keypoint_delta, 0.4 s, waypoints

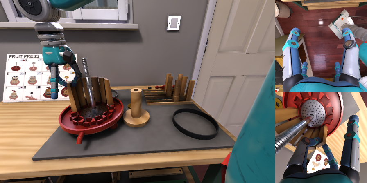R -238 125 347, 1 99 13, -100 2 -5, 9, tips 0 -11 123, 85 0 117, 0 11 123, -76 0 122. L -441 -105 -68, 0 100 0, 70 0 72, 126, tips 0 73 123, 73 0 123, 0 -73 123, -73 0 123. Base. Head -46 24. Camera 298, 0 41 91, 100 0 0

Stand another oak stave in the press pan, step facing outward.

R500501500513499501486500500t500493500i506500495m500507500r488500494 L500500500 B500500500
